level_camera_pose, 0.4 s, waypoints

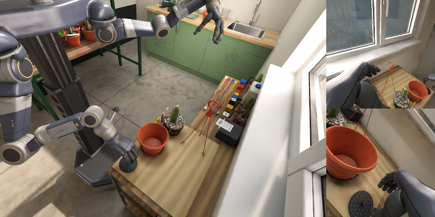R -107 657 317, 3 99 -10, 93 -7 -35, 50, tips 15 14 125, 21 79 125, 4 79 126, -12 80 121, -27 82 109. L 221 272 736, -45 78 -45, -61 10 79, 96, tips 15 12 123, 21 -106 124, 4 -106 125, -13 -107 122, -28 -104 102. Base. Camera 769, 6 73 68, 100 -9 0
R473664329503599490593493465050t500500500i500500500m500500500r500500500l500500500 L555568434455578455439510579096t500500500i500500500m500500500r500500500l500500500 B500500500

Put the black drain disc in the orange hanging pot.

R473674328503599489593493465050t500502500i500499500m500499500r500499500l500499500
